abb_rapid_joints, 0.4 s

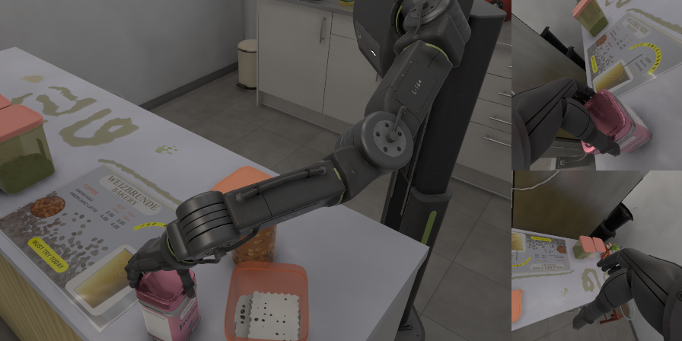R joints 157 7 -120 84 -56 71 -118, 475 29 1521, 0 0 -100, 100 0 0, 81, tips 13 -10 103, 18 89 104, 3 90 105, -11 90 102, -24 88 86. L joints 51 50 -24 41 81 -70 -61, 589 520 1098, 2 2 -100, -85 52 -1, 77, tips 13 8 104, 18 -82 105, 3 -82 105, -10 -82 102, -22 -76 91. Torso joints 935. Camera 483 978 1652, -7 -80 -59, -100 9 0
T_ROB_R: MoveAbsJ [157.0,7.1,-120.5,83.8,-55.5,70.7,-117.6], vmax, fine, tool0;
T_ROB_R: g_MoveTo 80.6;
T_ROB_R: Set_thumb [12.5,-10.3,103.3];
T_ROB_R: Set_index [17.8,89.0,104.3];
T_ROB_R: Set_middle [3.3,89.6,105.3];
T_ROB_R: Set_ring [-10.6,89.9,102.2];
T_ROB_R: Set_little [-23.7,87.8,85.8];
T_ROB_L: MoveAbsJ [51.1,50.0,-24.3,41.0,80.7,-69.9,-61.0], vmax, fine, tool0;
T_ROB_L: g_MoveTo 77.1;
T_ROB_L: Set_thumb [12.7,7.8,104.0];
T_ROB_L: Set_index [18.2,-81.7,104.7];
T_ROB_L: Set_middle [2.6,-82.1,105.3];
T_ROB_L: Set_ring [-10.5,-81.9,101.8];
T_ROB_L: Set_little [-22.4,-76.1,91.3];
Set_torso [935.3];

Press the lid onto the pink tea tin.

T_ROB_L: MoveAbsJ [51.5,49.8,-24.6,40.5,80.4,-70.0,-61.0], vmax, fine, tool0;
T_ROB_L: g_MoveTo 62.0;
T_ROB_L: Set_thumb [13.1,-26.1,105.9];
T_ROB_L: Set_index [17.8,-61.7,105.5];
T_ROB_L: Set_middle [3.0,-70.1,104.3];
T_ROB_L: Set_ring [-9.8,-78.0,102.0];
T_ROB_L: Set_little [-21.8,-75.5,91.5];
